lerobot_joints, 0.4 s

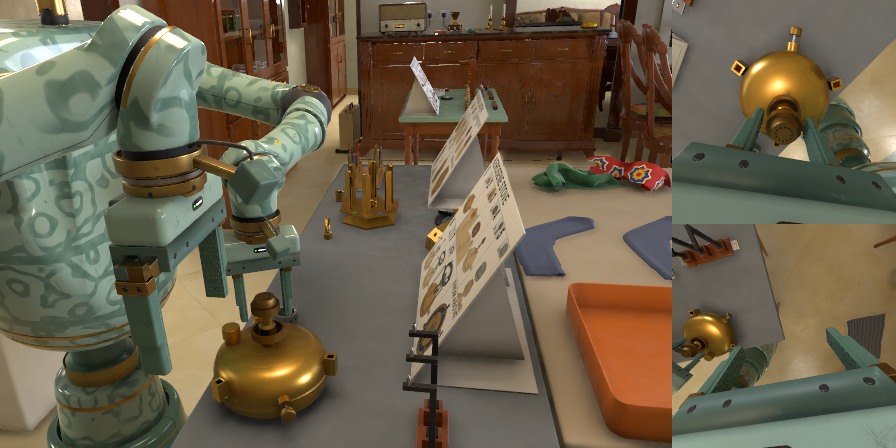R joints 88 75 -67 116 144 -132 91, 391 -370 317, 1 0 -100, -1 -100 0, 110. L joints 83 1 -96 98 109 -103 -116, 351 -70 144, 1 -1 -100, -91 -41 -1, 54. Torso joints 370. Base. Camera 604 -757 571, -18 91 -38, 98 18 -4
{"right_j1.pos": 88.0, "right_j2.pos": 74.5, "right_j3.pos": -66.8, "right_j4.pos": 116.5, "right_j5.pos": 143.7, "right_j6.pos": -132.4, "right_j7.pos": 91.3, "right_grip.pos": 100, "left_j1.pos": 83.2, "left_j2.pos": 1.3, "left_j3.pos": -95.9, "left_j4.pos": 97.9, "left_j5.pos": 108.5, "left_j6.pos": -103.1, "left_j7.pos": -115.7, "left_grip.pos": 49, "t1.pos": 369.9, "forward.pos": 0.0, "left.pos": 0.0, "turn_left.pos": 0.0}

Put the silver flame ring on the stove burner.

{"right_j1.pos": 87.9, "right_j2.pos": 74.5, "right_j3.pos": -66.7, "right_j4.pos": 116.5, "right_j5.pos": 143.7, "right_j6.pos": -132.3, "right_j7.pos": 91.2, "right_grip.pos": 100, "left_j1.pos": 84.2, "left_j2.pos": 1.4, "left_j3.pos": -95.4, "left_j4.pos": 98.2, "left_j5.pos": 109.9, "left_j6.pos": -103.4, "left_j7.pos": -115.3, "left_grip.pos": 55, "t1.pos": 369.9, "forward.pos": 0.0, "left.pos": 0.0, "turn_left.pos": 0.0}
